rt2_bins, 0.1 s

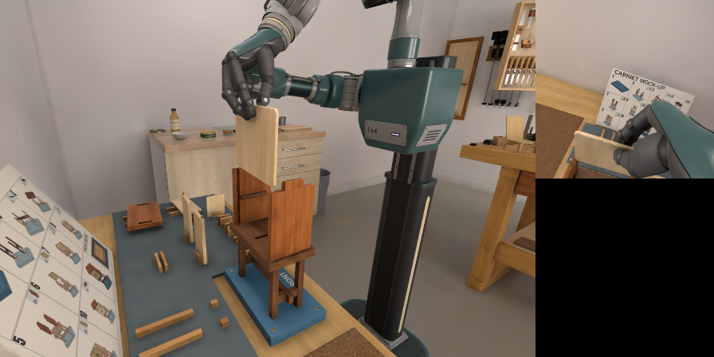R 572 107 379, 6 32 -95, 99 -15 2, 1, tips 15 37 124, 24 52 126, 6 55 125, -10 42 57, -22 41 52. Base. Camera 788 511 418, -49 -81 -32, -86 52 2

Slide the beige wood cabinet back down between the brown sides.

0 128 128 127 128 128 128 255 128 128 128 128 128 128 128 128 128 128 128 128 128 128 128 128 128 128
